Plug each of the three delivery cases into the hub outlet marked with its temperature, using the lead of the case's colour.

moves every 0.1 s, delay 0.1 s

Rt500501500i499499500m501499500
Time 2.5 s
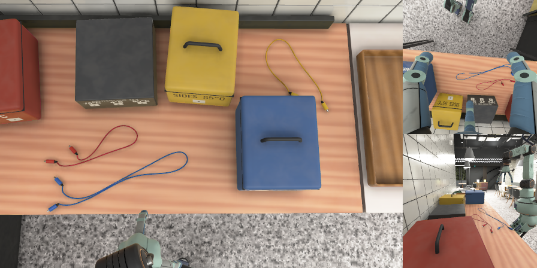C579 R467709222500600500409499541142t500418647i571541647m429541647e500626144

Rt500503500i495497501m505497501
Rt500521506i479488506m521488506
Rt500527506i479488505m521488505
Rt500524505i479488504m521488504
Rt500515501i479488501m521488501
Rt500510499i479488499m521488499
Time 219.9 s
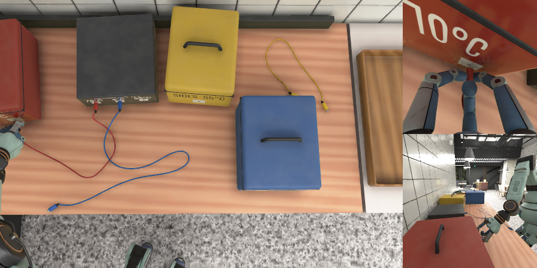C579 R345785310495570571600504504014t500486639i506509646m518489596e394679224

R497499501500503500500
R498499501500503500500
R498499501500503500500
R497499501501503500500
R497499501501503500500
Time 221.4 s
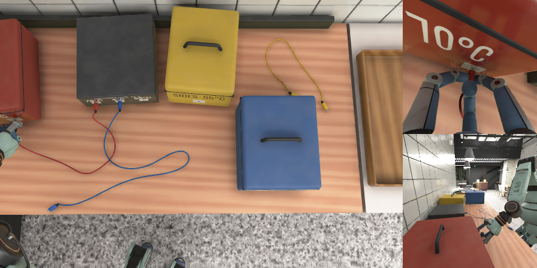C579 R343784311498570572600504499013t500488638i501511644m518489596e392681223

R498500502500502500500
R502500502500491500500
R501499502500498500500
R497500502500509500500
R497501501500506500500
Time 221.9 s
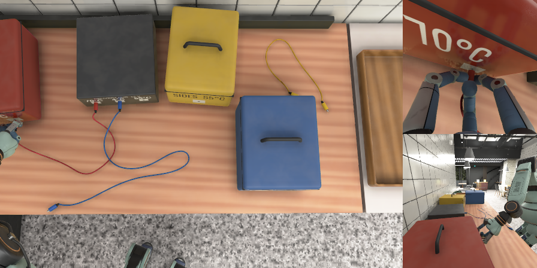C579 R343784311501570571600504494013t500489637i501511644m518489596e391682223

R500500501500497500500
R502499501500495500500
hold
hold
R500500501500495500500
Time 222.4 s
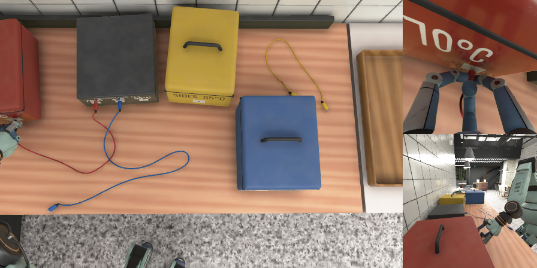C579 R343784311501570571600503495013t500489637i501511644m518489596e391682223

R501499502500490500500
R502499502500489500500
R501500503500492501500
R498500504500502501500
R496499504500510500500
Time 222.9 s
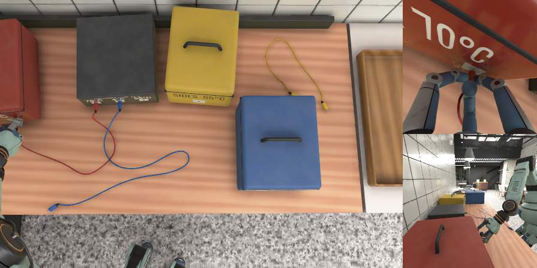C579 R343784312492570571600504508013t500489637i500511644m518489596e394680224

R498500503500502500500
R501500503500492500500
R501499503500498500500
R498500503500508500500
R499500503501502500500
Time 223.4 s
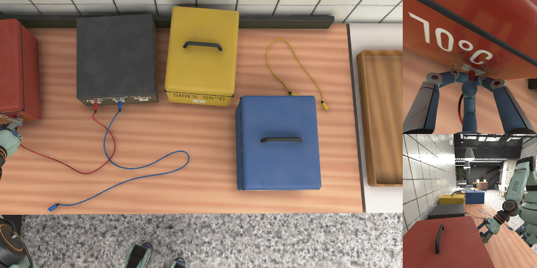C579 R343784312495570571600504504013t500489637i499512643m518489596e393680224

R502500503501492500500
R501499503500498500500
R498500503500509500500
R498501503500506500500
R500500502500497500500
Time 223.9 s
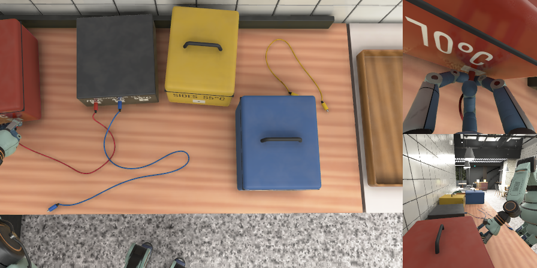C579 R342784312498570572600503500013t500489637i499512643m518489596e392682224

hold
hold
hold
R500500503500497500500
R501500503500493500500
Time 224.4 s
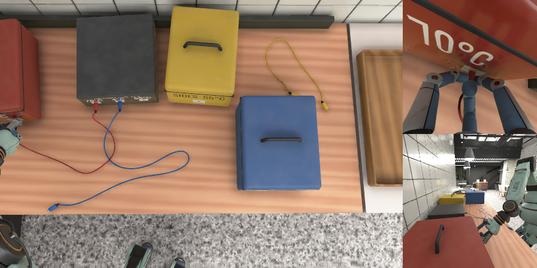C579 R343784312495570571600503504013t500489637i499512643m518489596e393681224

R501500503500492500500
R501500504500493500500
R499500504500502500500
R498500504500510500500
R499500504500502500500
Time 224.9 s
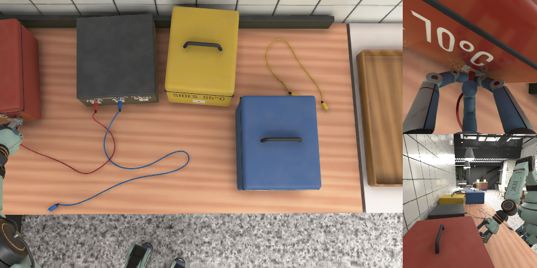C579 R343784313491570571600503509013t500489637i498511643m518489596e395680225

R501500504500492500500
R501500503500498501500
R498501503500509500500
R498501503500506500500t500496500i503492499
R500501503500497500500t500493500i502491499
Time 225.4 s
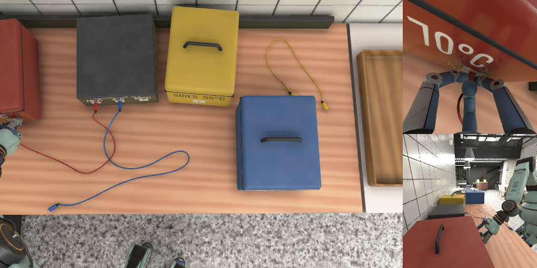C579 R342784313494570571600503505013t500490636i498512643m518489596e393681225

R501500503500495500500i501491498
Rt500495500i501491499
Rt500501498i502491499
Rt500504500i503492501
R498500499i504493501
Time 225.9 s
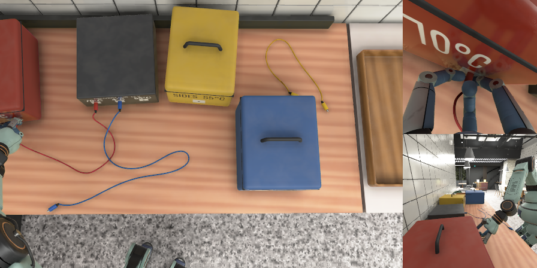C579 R343784314491570571600503509015t500482636i497508642m518489596e394681225

R498500498t500505501i504493502
R498500496t500508499i505493501
R500499495t500510496
R501499495t500510495i503492498
R501499496t500507496
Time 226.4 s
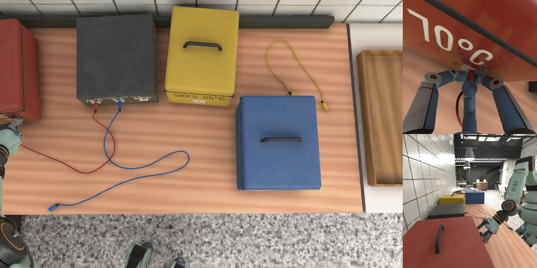C579 R343784312491570571600503509013t500487638i502509645m518489596e394680225

Rt500505497i499490497
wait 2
Rt500492501i504493502
Rt500493500i504492501
Rt500493500i503492501
Rt500493500i504492501
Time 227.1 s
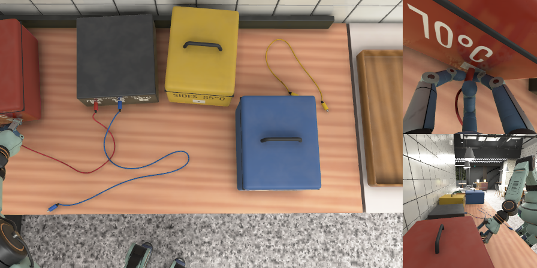C579 R344784311491570571600503509016t500481639i505507647m518489596e395679224

R499499500t500492501i504492500
Rt500491501i504492499
Ri507494499
Ri509495500
R498499500i509495500
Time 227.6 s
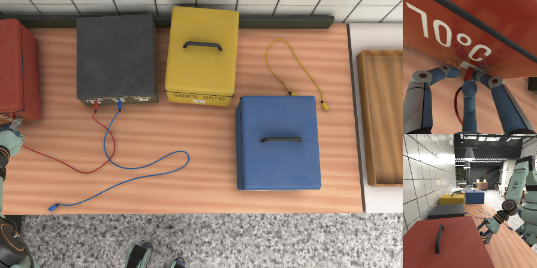C579 R344785311491570571600503509023t500470639i506506647m518489596e395679224

Ri508494499
Ri504492498
Ri501491498
Ri499490499
R501499499
R503500498i499490499
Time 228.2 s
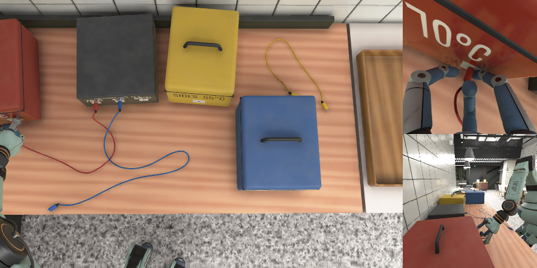C579 R344784311491570571600503509026t500469639i510506647m518489596e395679225

R504500498i498491499
R504500498i496494498
Ri493498497
R501500499i491503496
Ri494506498
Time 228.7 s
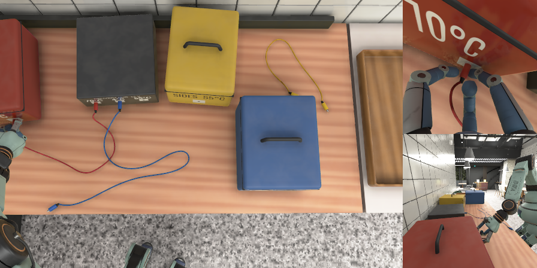C579 R346785311491570571600503509023t500469639i507499647m518489596e396678225

Ri498507500
R500499499500499500500i504503502
R501490490496491499500i505500502
R502481481492482497500
R506482478491477497500
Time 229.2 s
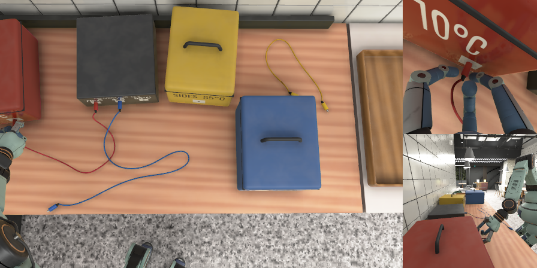C579 R346783309487572569599503515023t500469639i504505646m518489596e398675224

R507489479491474499500
R506494484493478500500i501500500
R505497490496486500500
R504500492498490500500
R505501491498490500500
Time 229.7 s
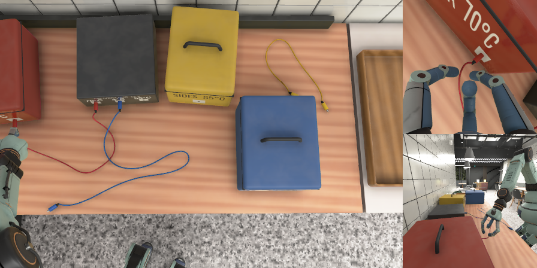C579 R348777299467580551586504550024t500469639i506504646m518489596e408664222

R505501491498491501500
R505500492499491501500
R504500492499491501500
R508501485500485502500
R515502476501475503500
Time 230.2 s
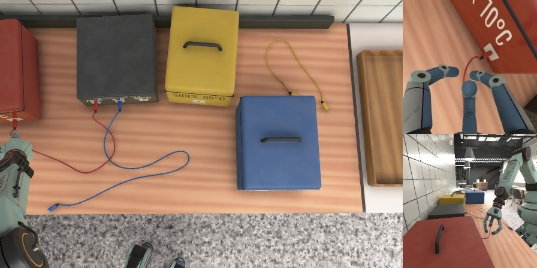C579 R350777295458581542576506565024t500469639i507504646m518489596e413661222

R519502470502470504500
R522504466503468504500
R523505465504467504500
R523506464504468504500
R524506462504468504500
